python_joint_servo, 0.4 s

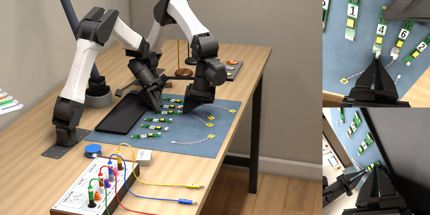R joints 80 34 98 55 136 8, 235 0 14, 69 -20 -69, -67 18 -72, 3. L joints 37 38 79 67 83 53, 333 26 13, -14 -5 -99, -28 96 -1, 7. Camera 985 -1539 823, -39 82 -43, 91 41 -3
right.servo_j([1.389, 0.590, 1.704, 0.952, 2.370, 0.135])
right.gripper.move(0.003)
left.servo_j([0.642, 0.670, 1.387, 1.165, 1.443, 0.917])
left.gripper.move(0.007)

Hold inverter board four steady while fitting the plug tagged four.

left.servo_j([0.651, 0.639, 1.426, 1.128, 1.475, 0.933])
left.gripper.move(0.000)
